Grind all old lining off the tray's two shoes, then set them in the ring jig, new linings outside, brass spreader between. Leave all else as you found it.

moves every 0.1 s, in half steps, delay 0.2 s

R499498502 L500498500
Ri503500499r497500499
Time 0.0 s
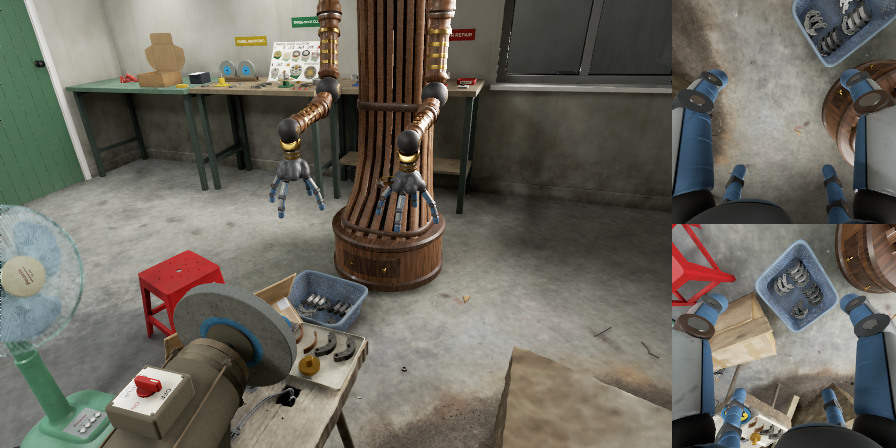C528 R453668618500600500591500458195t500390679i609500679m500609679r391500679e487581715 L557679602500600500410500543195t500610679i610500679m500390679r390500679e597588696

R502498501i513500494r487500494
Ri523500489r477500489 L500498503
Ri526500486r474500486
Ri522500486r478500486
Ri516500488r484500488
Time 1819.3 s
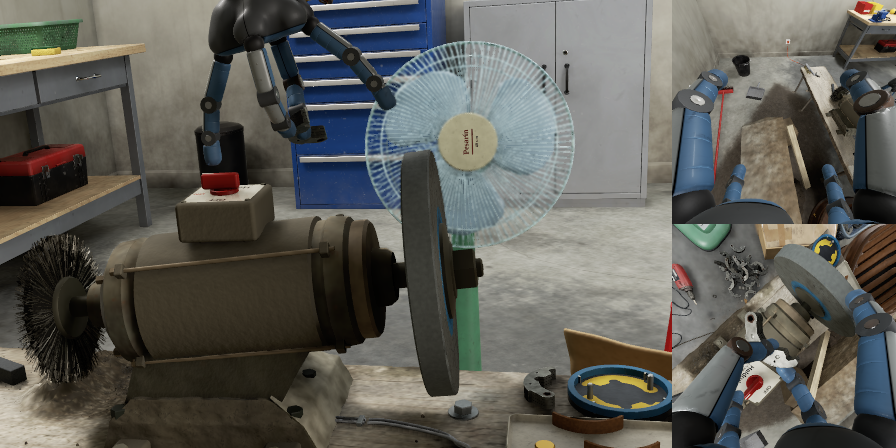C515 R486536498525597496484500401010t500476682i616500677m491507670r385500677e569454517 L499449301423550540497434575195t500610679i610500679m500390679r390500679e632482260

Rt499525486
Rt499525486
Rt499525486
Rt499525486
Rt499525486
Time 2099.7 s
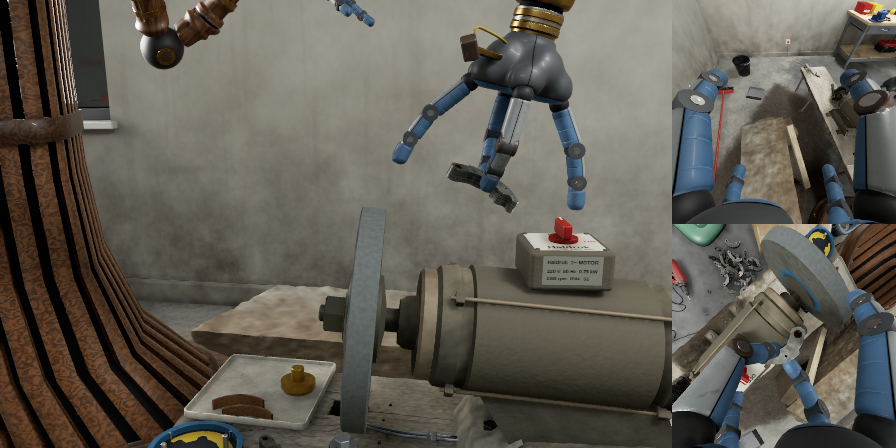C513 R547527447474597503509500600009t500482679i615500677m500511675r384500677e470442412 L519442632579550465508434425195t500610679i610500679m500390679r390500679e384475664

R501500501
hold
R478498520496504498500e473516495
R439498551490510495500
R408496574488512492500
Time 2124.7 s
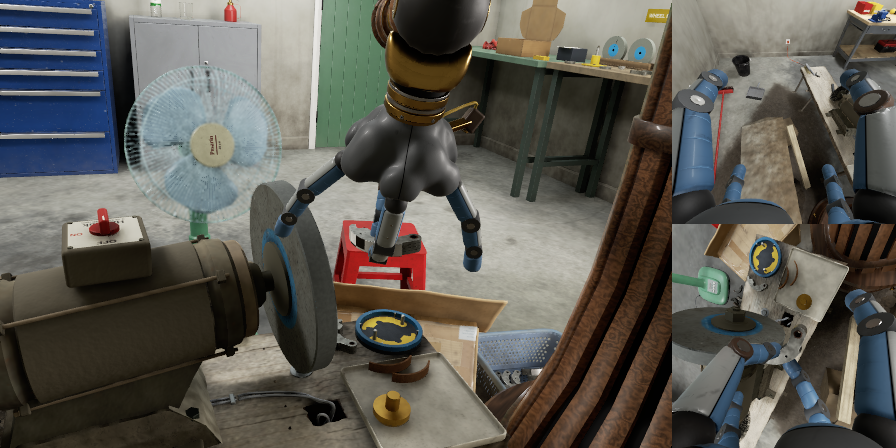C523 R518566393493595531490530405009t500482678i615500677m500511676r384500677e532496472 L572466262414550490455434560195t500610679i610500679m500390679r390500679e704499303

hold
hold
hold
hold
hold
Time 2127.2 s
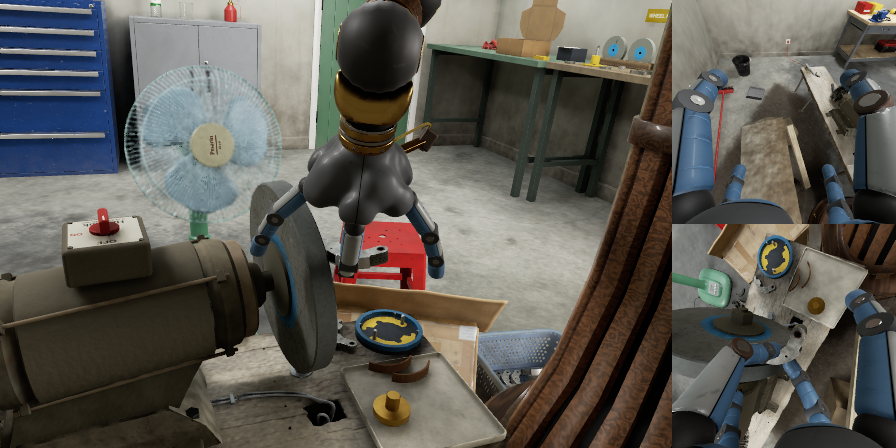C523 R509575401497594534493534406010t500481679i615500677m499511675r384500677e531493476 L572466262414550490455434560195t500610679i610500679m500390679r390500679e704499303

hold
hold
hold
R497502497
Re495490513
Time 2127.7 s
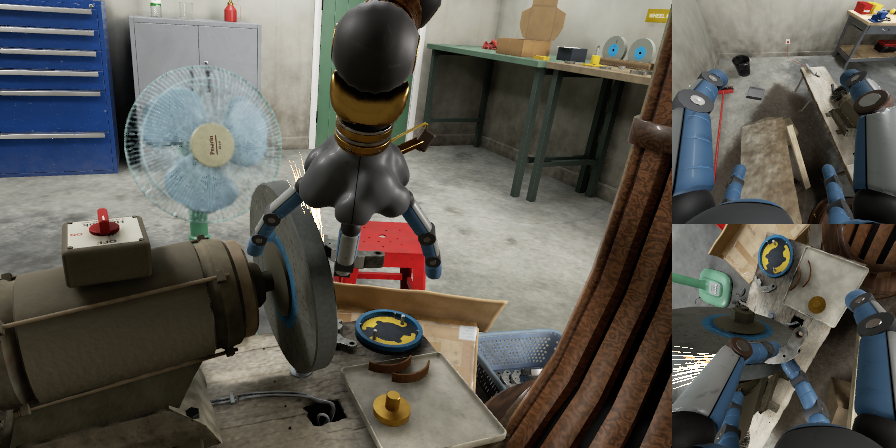C523 R509575401497594534493534406010t500480679i615500677m498510675r384500677e531493475 L572466263414550490455434560195t500610679i610500679m500390679r390500679e704499303

hold
hold
R497502495498498502500
R495502495
hold
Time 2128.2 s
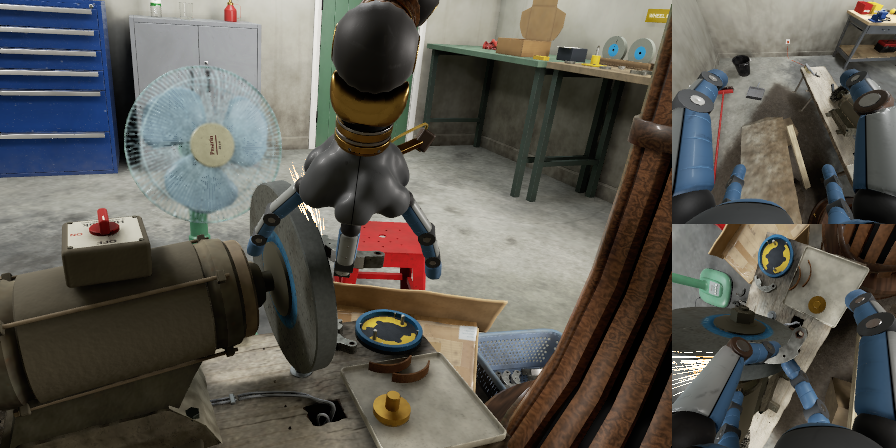C523 R509575401497594534492534406010t500480679i615500677m498510675r384500677e530493476 L572466263414550490455434560195t500610679i610500679m500390679r390500679e704499303

Rt500519489m502485490
hold
R497502495498498500500
hold
hold
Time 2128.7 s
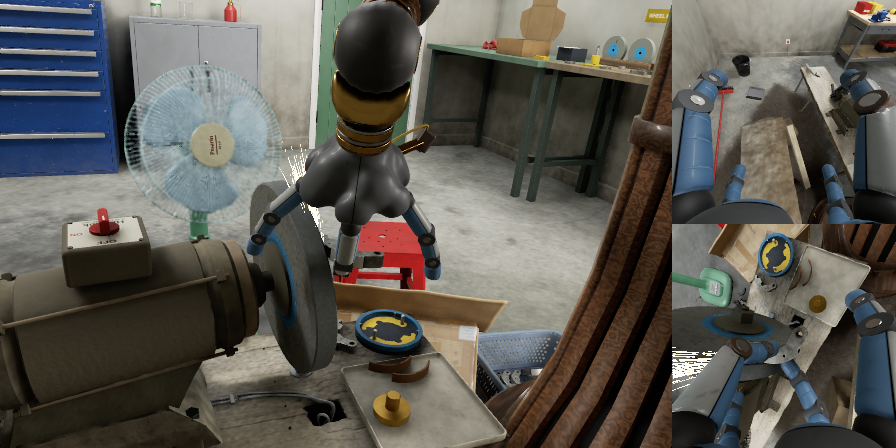C523 R509575401496594534492534406010t500480679i615500677m498509675r384500677e530493476 L572466263414550490455434560195t500610679i610500679m500390679r390500679e704499303

hold
hold
hold
R497502495498498502500
Rm503486491
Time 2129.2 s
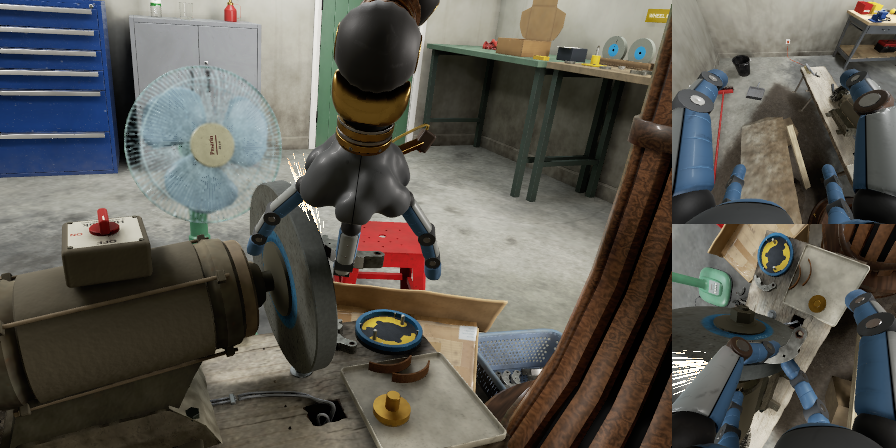C523 R509575401496594534492533406010t500480679i615500677m498509675r384500677e530493476 L572466262414550490455434560195t500610679i610500679m500390679r390500679e704499303

hold
hold
hold
hold
hold
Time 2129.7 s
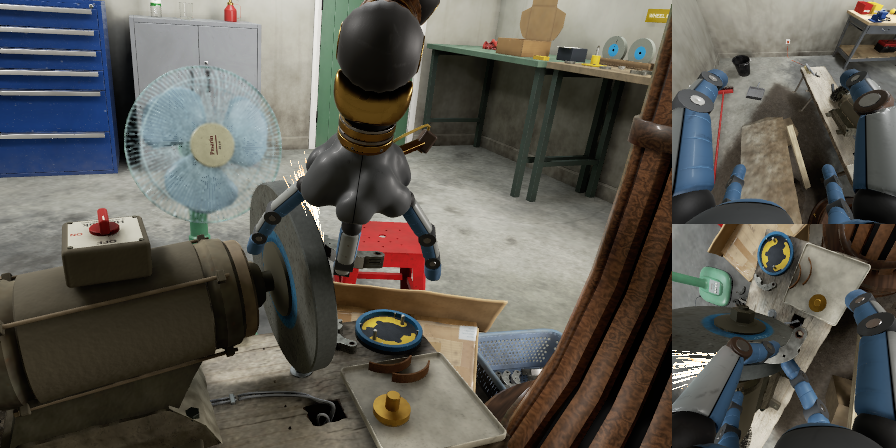C523 R509575401496594534492533406010t500480679i615500677m498509675r384500677e530493476 L572466262414550490455434560195t500610679i610500679m500390679r390500679e704499303

R497504495498498502500
hold
R497502495498498502500
hold
hold
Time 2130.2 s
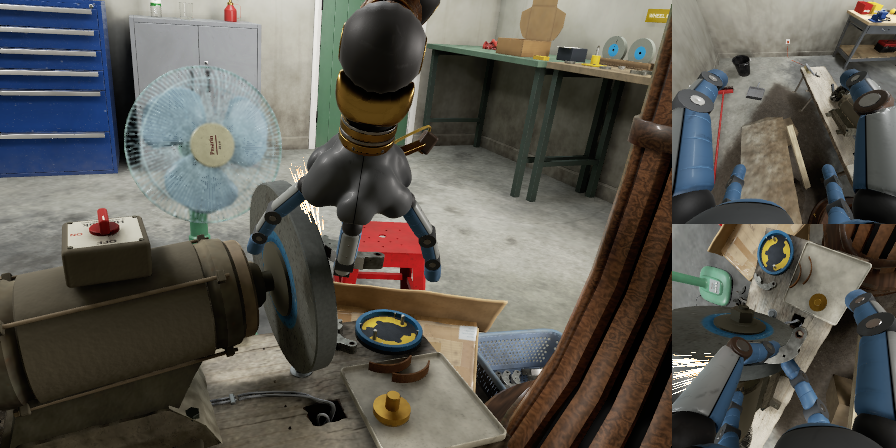C523 R509575401495594533491533406010t500480679i615500677m498509675r384500677e530493477 L572466263414550490455434560195t500610679i610500679m500390679r390500679e704499303

hold
hold
hold
R497502495498498500500
R497504495497498503500
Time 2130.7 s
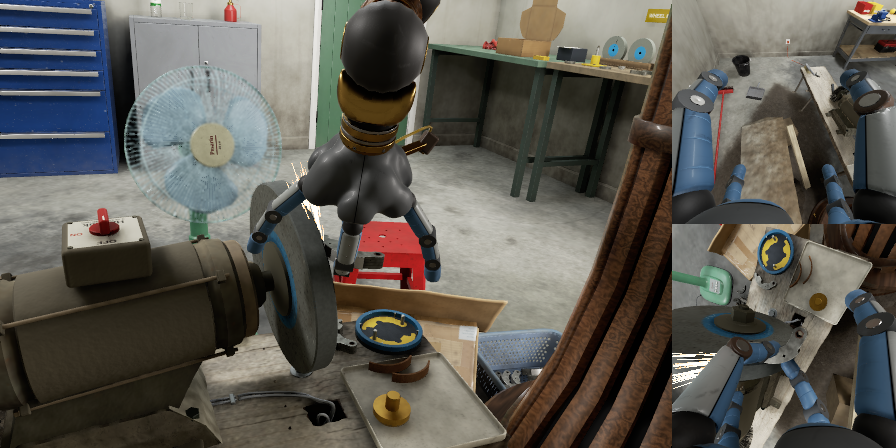C523 R509575401494594533491533406010t500480679i615500677m498509675r384500677e530493477 L572466263414550490455434560195t500610679i610500679m500390679r390500679e704499303

hold
hold
hold
hold
hold
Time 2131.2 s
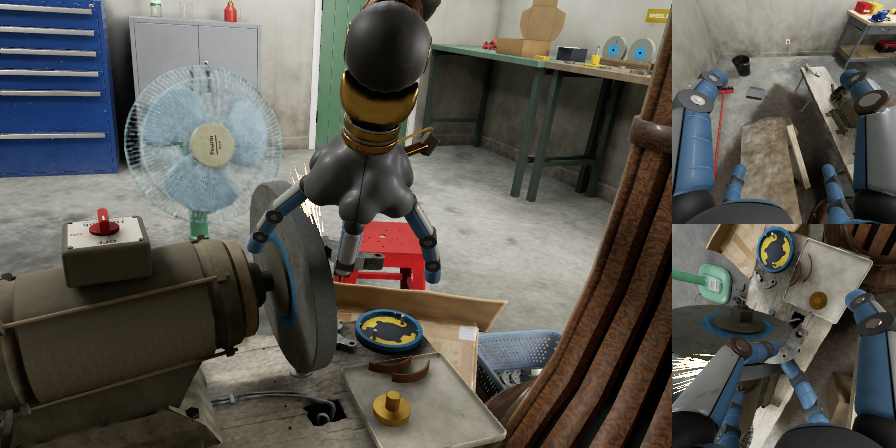C523 R509575401493594532491532406010t500480679i615500677m498509675r384500677e531493477 L572466263414550490455434560195t500610679i610500679m500390679r390500679e704499303

hold
Rm504487491
R495502495498498502500
hold
hold
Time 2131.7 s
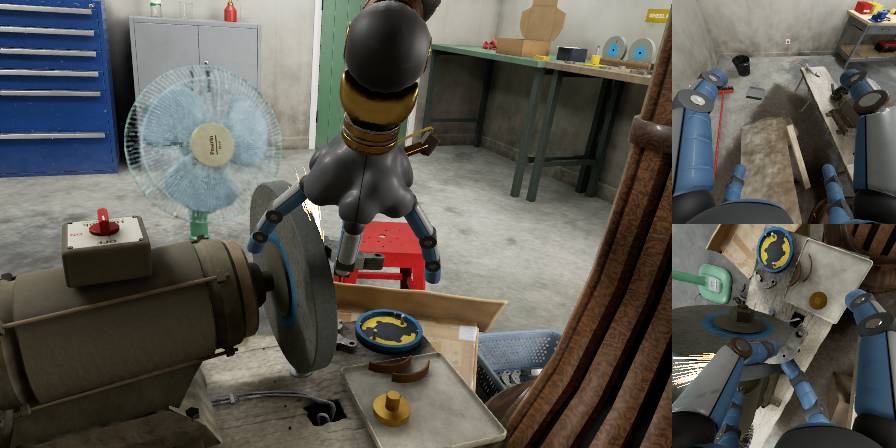C523 R509575401493594532491531406010t500480679i615500677m498510675r384500677e531492477 L572466262414550490455434560195t500610679i610500679m500390679r390500679e704499303

hold
hold
hold
hold
R497502495500498498500
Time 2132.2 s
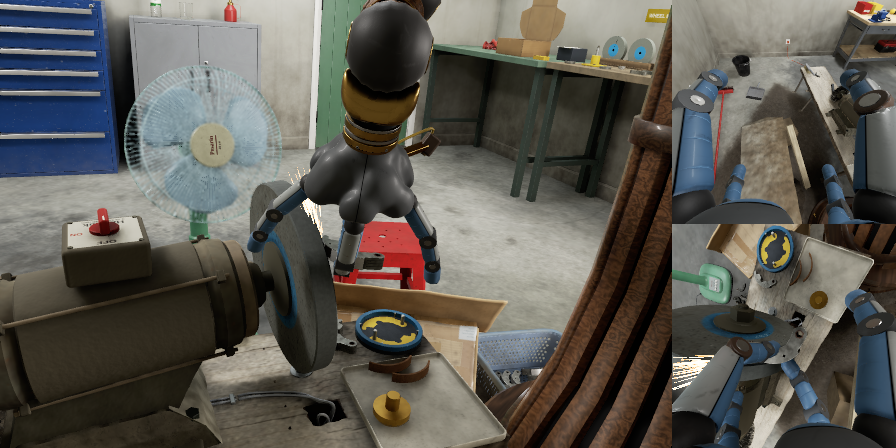C523 R509575401493594532490531406010t500480679i615500677m498510674r384500677e531492478 L572466263414550490455434560195t500610679i610500679m500390679r390500679e704499303

hold
R495502495
R495502495500498500500
Rt499520488m503487492
hold
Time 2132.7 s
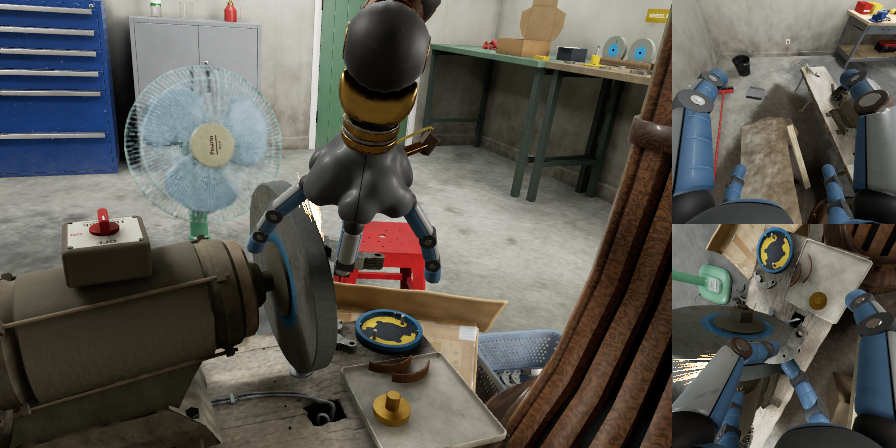C523 R509575401494594532491532406010t500480679i615500677m498510674r384500677e531493477 L572466262414550490455434560195t500610679i610500679m500390679r390500679e704499303

hold
hold
hold
R503502497500498498500
R511500502501498496500
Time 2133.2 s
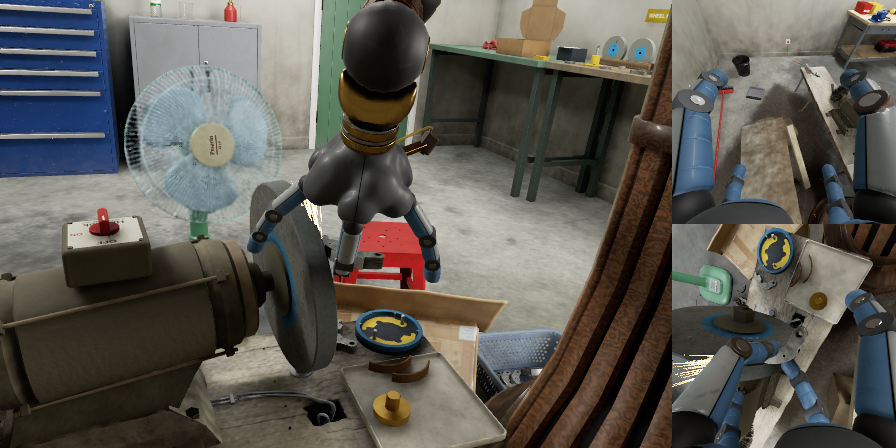C523 R509575401494594533491532406010t500480679i615500677m498510675r384500677e531493477 L572466263414550490455434560195t500610679i610500679m500390679r390500679e704499303

R515500503
R515498501
R515490493500498500500
R515486484
R509490486
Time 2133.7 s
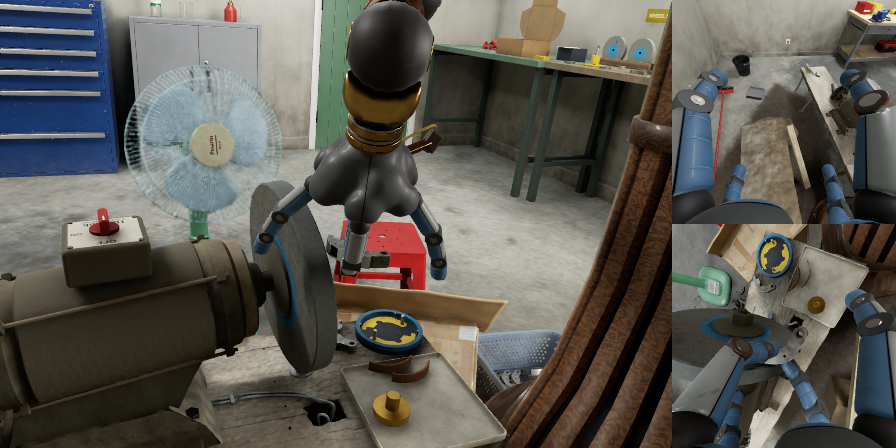C523 R511575402495594533492532406010t500481679i615500677m498510675r384500677e531493478 L572466262414550490455434560195t500610679i610500679m500390679r390500679e704499303

hold
hold
hold
hold
hold
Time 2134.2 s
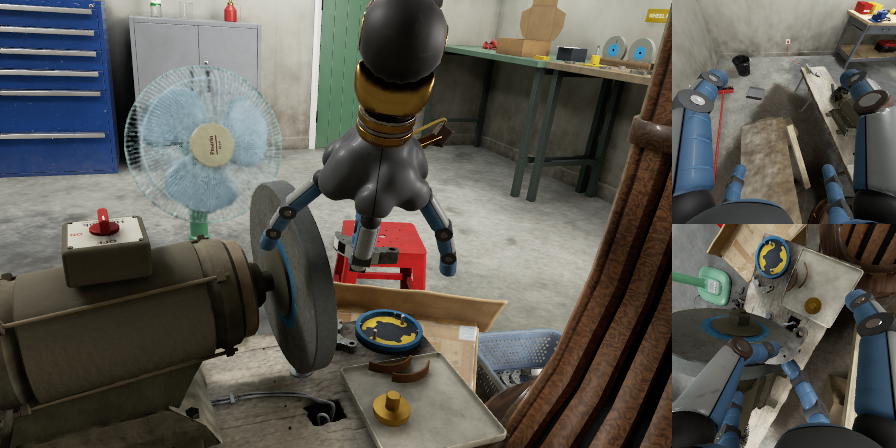C523 R513573400495594533493532406010t500481679i615500677m498510675r384500677e532493477 L572466262414550490455434560195t500610679i610500679m500390679r390500679e704499303

hold
hold
hold
hold
hold
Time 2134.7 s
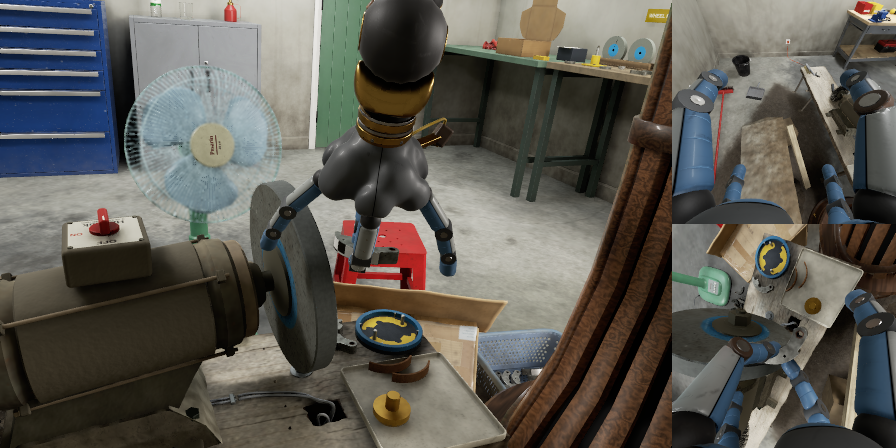C523 R513573400495594533493532406010t500481679i615500677m498510675r384500677e532493477 L572466262414550490455434560195t500610679i610500679m500390679r390500679e704499303

R503496497
R515468493
R526438490498496500500
R535434500490478494500e487470550
R538448516481456490500e480444586
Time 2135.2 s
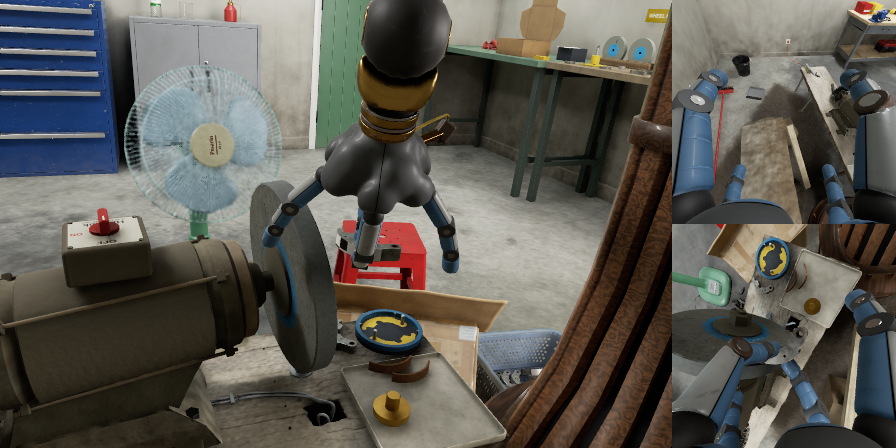C523 R515568399495595532493532405010t500481679i615500677m498510675r384500677e532493478 L572466262414550490455434560195t500610679i610500679m500390679r390500679e704499303

R539462528475442489500e482422611
R540470532471434490500e493410623
R540472534472432494500e531424628
R536474533473436498500e568442622
R523484520484462500500e558464583
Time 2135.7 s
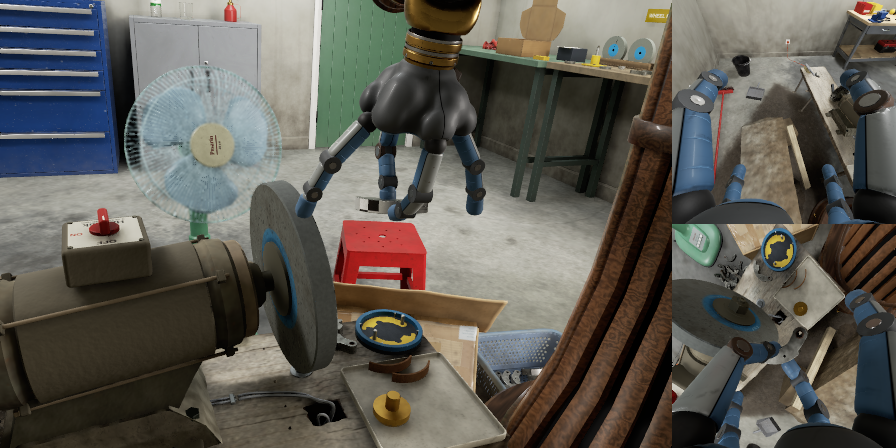C523 R525556405491599508540511409010t500481679i615500677m498510675r384500677e530476503 L572466263414550490455434560195t500610679i610500679m500390679r390500679e704499303

R509496504494488499500e527482537
R499504496500498498500
hold
hold
R502500498
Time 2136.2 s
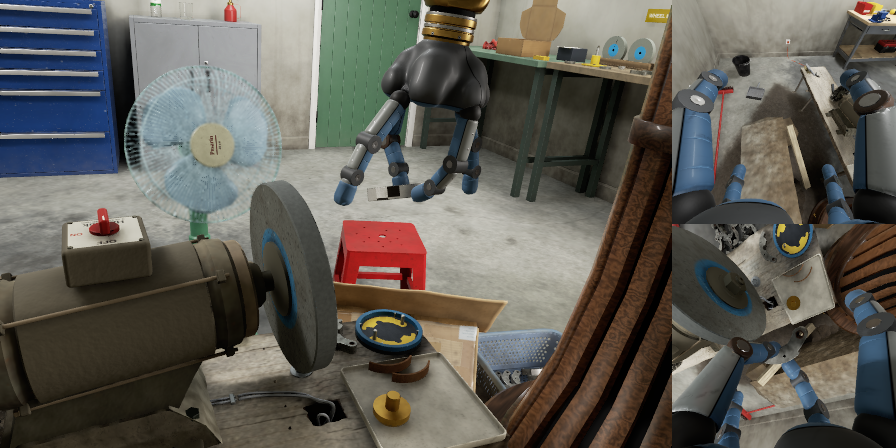C523 R529553408491600495561502421010t500481679i615500677m498510675r384500677e537472512 L572466262414550490455434560195t500610679i610500679m500390679r390500679e704499303

hold
R502500498
R502500498
hold
hold
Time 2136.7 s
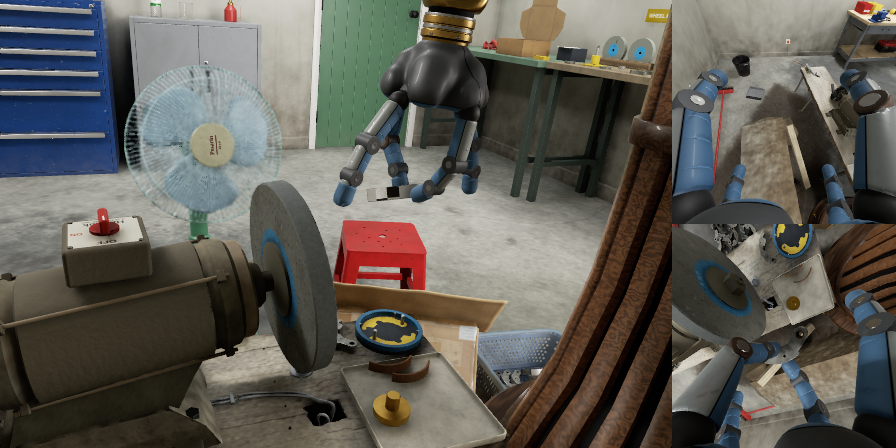C523 R530553408491600496560502420010t500481679i615500677m498510675r384500677e537472512 L572466262414550490455434560195t500610679i610500679m500390679r390500679e704499303

hold
hold
hold
hold
Rm504487492
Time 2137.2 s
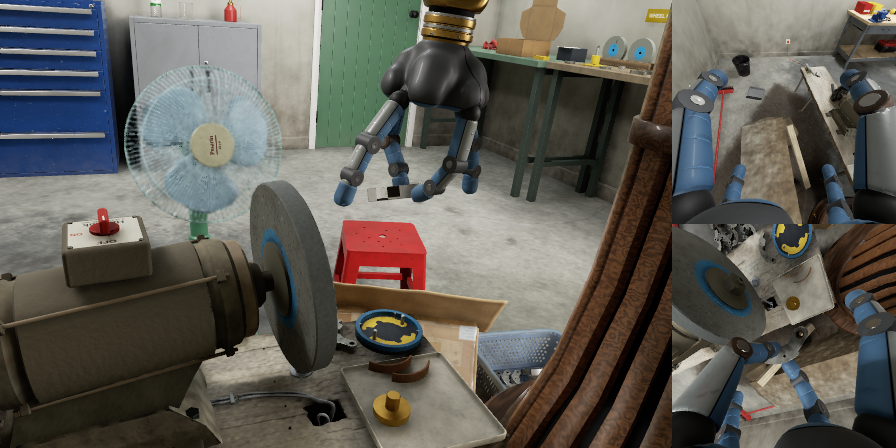C523 R530553408491600496560502420010t500481679i615500677m498510675r384500677e537472512 L572466262414550490455434560195t500610679i610500679m500390679r390500679e704499303

hold
hold
hold
hold
hold
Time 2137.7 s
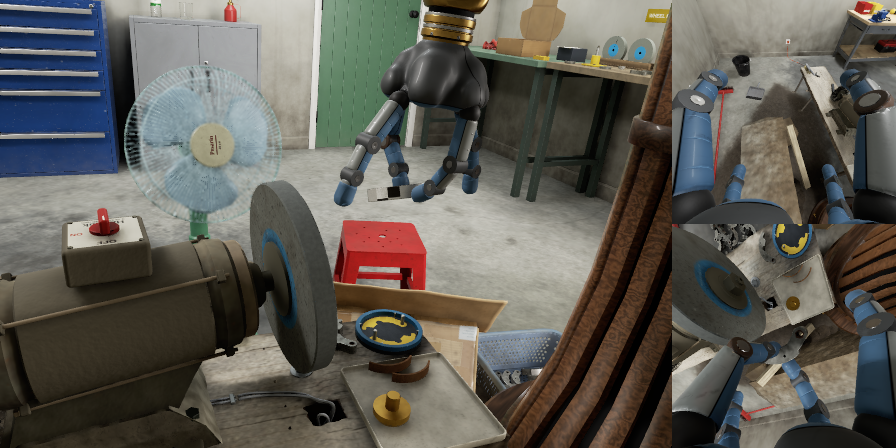C523 R530553408491600496560502420010t500481679i615500677m499511675r384500677e537472512 L572466262414550490455434560195t500610679i610500679m500390679r390500679e704499303

R454494486514524491500
R408486473529546481500
R387484470532548478500
R382488477529540481500e445524412
R384494495515522484500
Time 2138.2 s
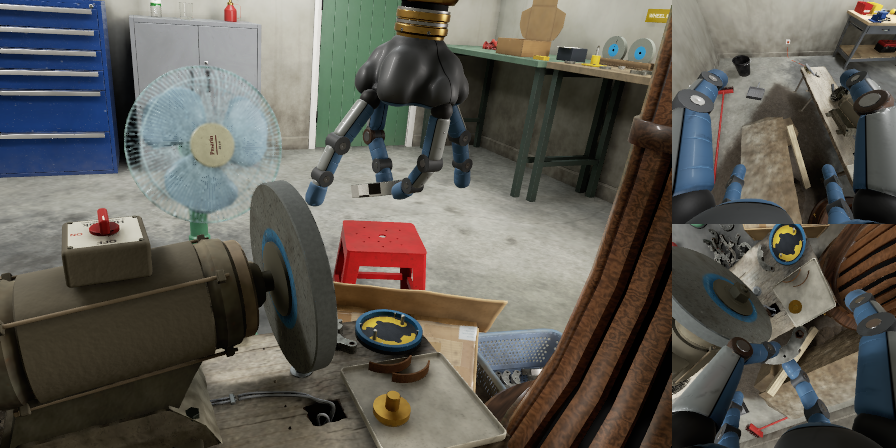C523 R518551405501600509543508410010t500481679i615500677m499511675r384500677e531482496 L572466262414550490455434560195t500610679i610500679m500390679r390500679e704499303

R388502513501502487500
R390506522494494491500
R391508524492492492500
R389508525492490492500
R391508524492490492500
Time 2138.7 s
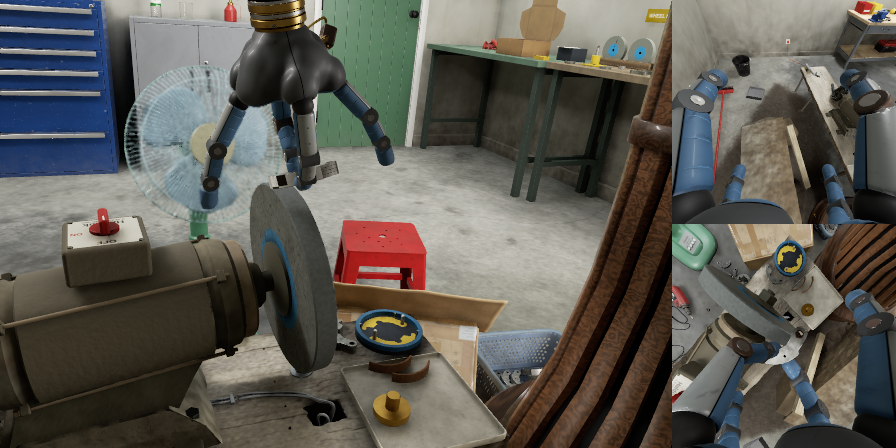C523 R487550408517597516535509407010t500481679i615500677m499511675r384500677e519477488 L572466263414550490455434560195t500610679i610500679m500390679r390500679e704499303

R410516518492492493500
R433526513493494495500
R464532504
R485532495
R490522484
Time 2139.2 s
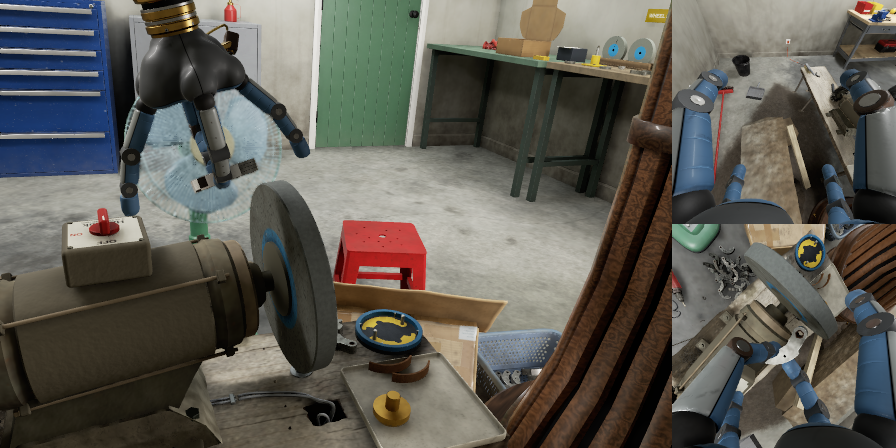C523 R464555413525596510542499409010t500481679i615500677m499511675r384500677e511472484 L572466262414550490455434560195t500610679i610500679m500390679r390500679e704499303

R487508476m502487492
R479500478
R475500481
R469502489
R466502493
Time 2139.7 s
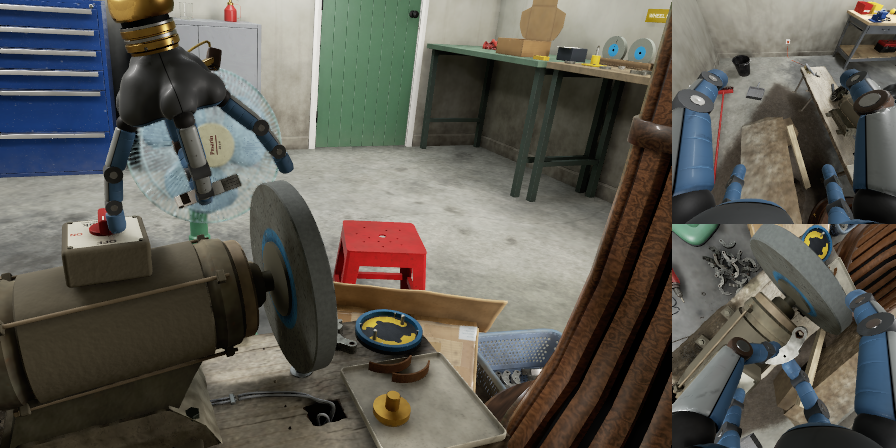C523 R460558409524597511542500409010t500481679i615500677m499511675r394499681e508471479 L572466263414550490455434560195t500610679i610500679m500390679r390500679e704499303

R469500501
R478492503
R487474507
R492460510
R490472531
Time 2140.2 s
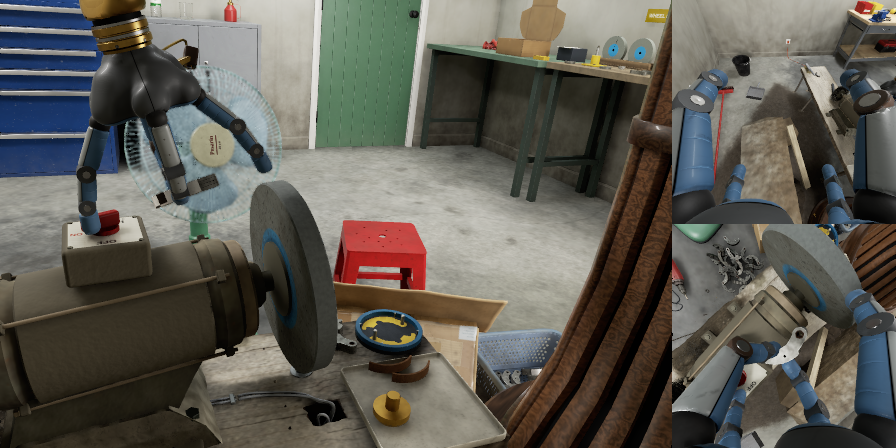C523 R453557409524597511542499409010t500481679i615500677m499511675r386501678e504468477 L571466262414550490455434560195t500610679i610500679m500390679r390500679e704499303

R487492552
R489502543
hold
hold
R501502496502500500500
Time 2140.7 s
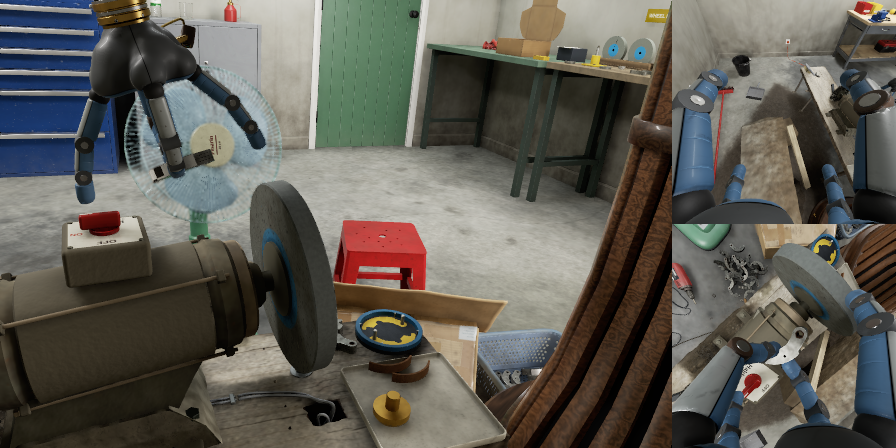C523 R451552418524597510542499409010t500481679i615500677m499511675r385500677e506466483 L572466263414550490455434560195t500610679i610500679m500390679r390500679e704499303

hold
hold
hold
hold
hold
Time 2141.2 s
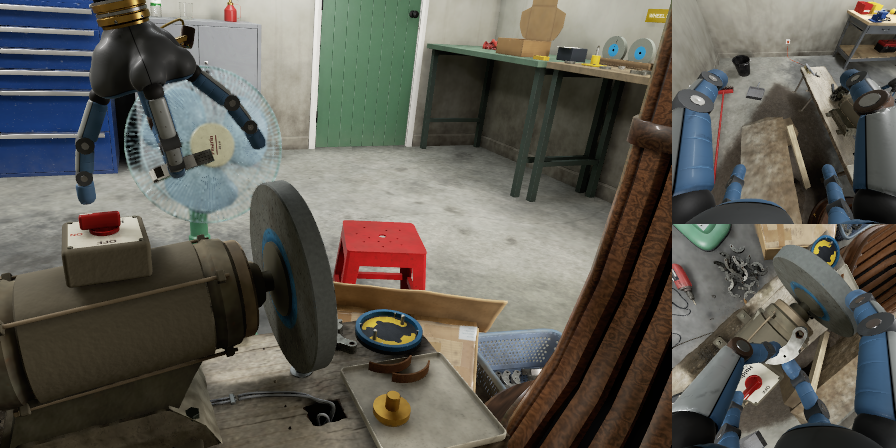C523 R451553418524597511542500409010t500481679i615500677m499511675r385500677e505466482 L572466262414550490455434560195t500610679i610500679m500390679r390500679e704499303

hold
hold
hold
hold
R502516498
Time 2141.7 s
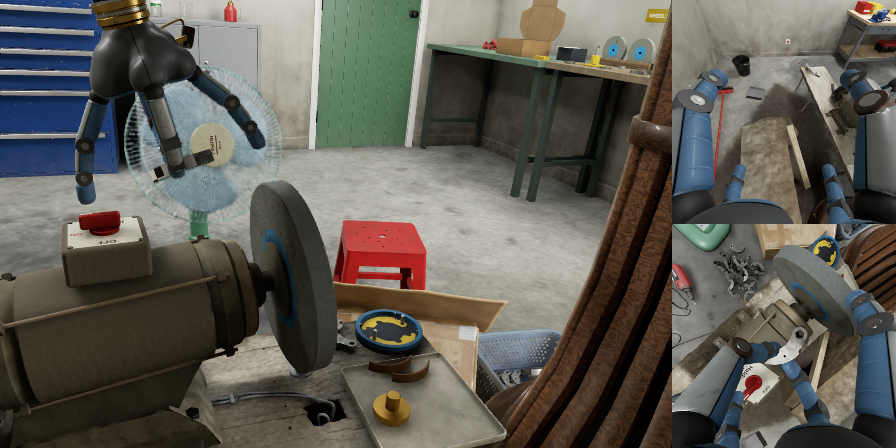C523 R451553418524597511542500409010t500481679i615500677m499511675r385500677e505466482 L572466262414550490455434560195t500610679i610500679m500390679r390500679e704499303

R501532496
R500532490
R496520482
R499508476
R502502471
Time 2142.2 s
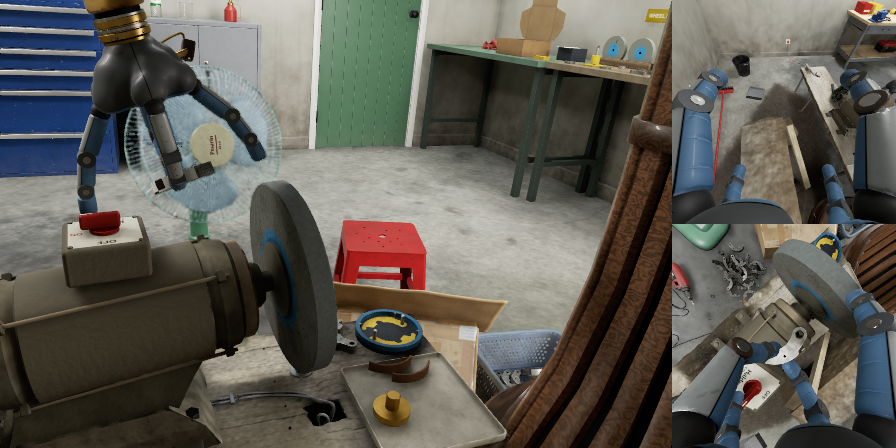C523 R451558417524596511542500409010t500481679i615500677m499511675r385500677e505468479 L572466262414550490455434560195t500610679i610500679m500390679r390500679e704499303

R508500470
R513500468
R520500469
R524500470
R525498476
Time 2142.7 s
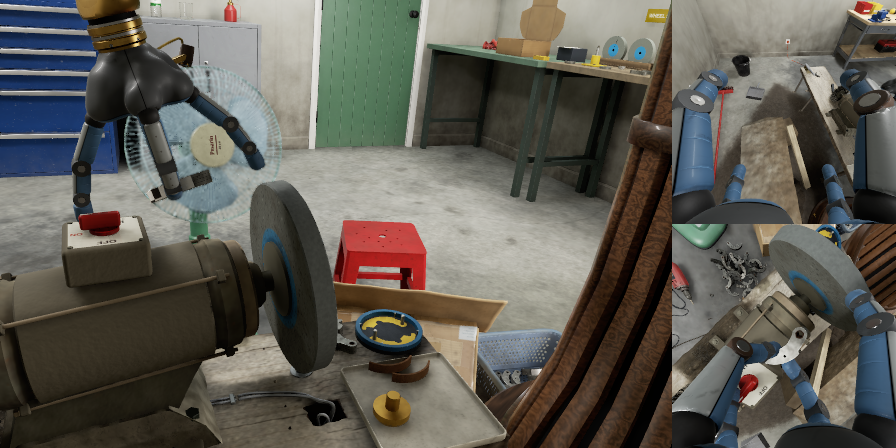C523 R452558412524597511539501408010t500481679i615500677m499511675r386488677e505469477 L571466263414550490455434560195t500610679i610500679m500390679r390500679e704499303

R523490483
R511470493
R498454498
R494466499
R498490498500498498500
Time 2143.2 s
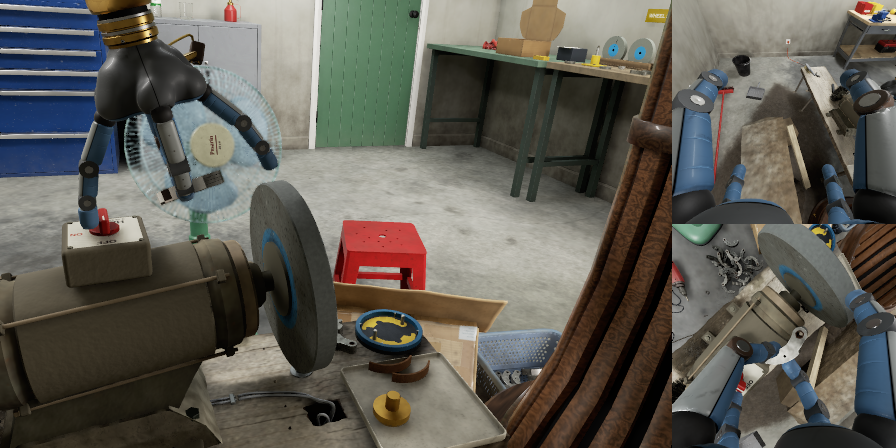C523 R456554408523597511541500409010t500481679i615500677m499511675r383500676e504468478 L572466262414550490455434560195t500610679i610500679m500390679r390500679e704499303

R499500496
hold
R500500498
hold
hold
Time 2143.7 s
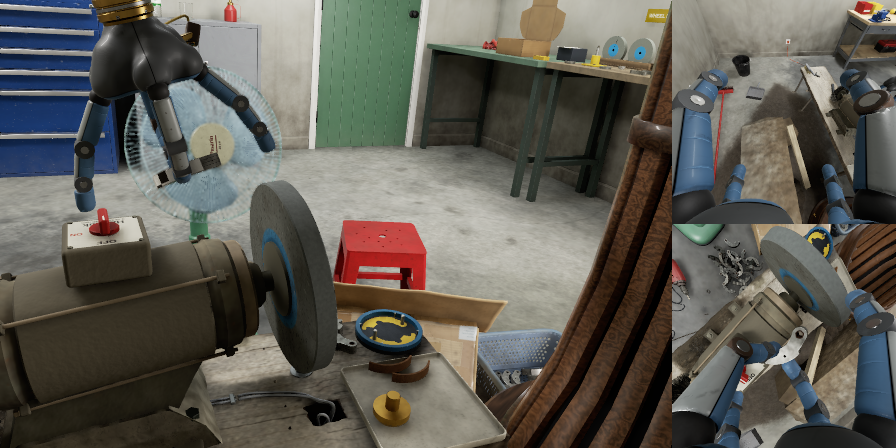C523 R455551408524597510542499409010t500481679i615500677m499511675r384500677e504467478 L572466262414550490455434560195t500610679i610500679m500390679r390500679e704499303

R498502498
hold
hold
hold
hold
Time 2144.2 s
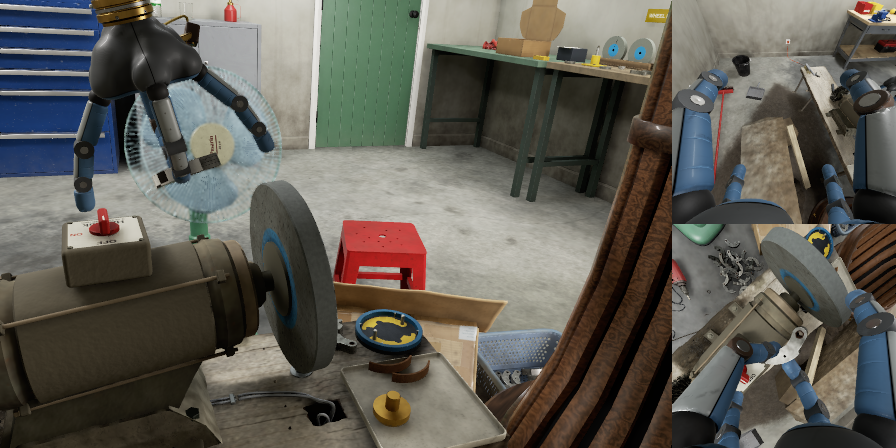C523 R455551409524596510542499409010t500481679i615500677m499511675r384500677e504467478 L572466262414550490455434560195t500610679i610500679m500390679r390500679e704499303

R560498493505506505500e535526529
R620496486509510512500
R647494481509510514500
R646494482511510512500
R645496480510510510500
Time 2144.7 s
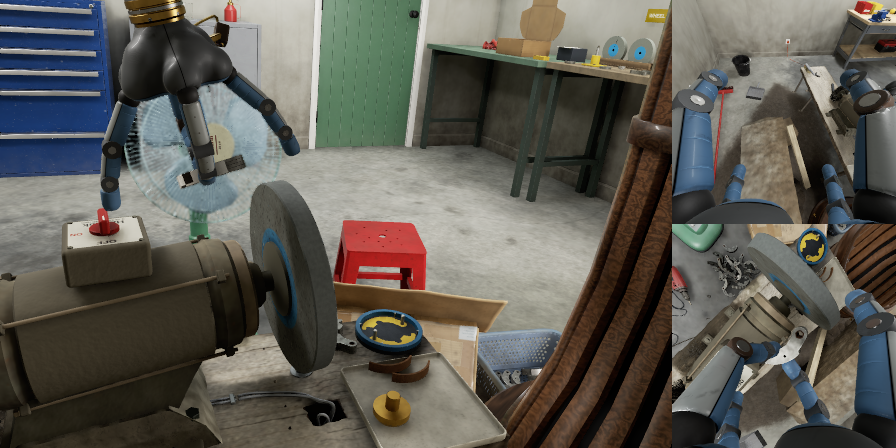C523 R471550407518597513538505408010t500481679i615500677m499511675r384500677e514474486 L571466263414550490455434560195t500610679i610500679m500390679r390500679e704499303

R641500479512510510500
R628520469519516512500
R611544457526524515500
R585562448530526516500
R558572446531526518500
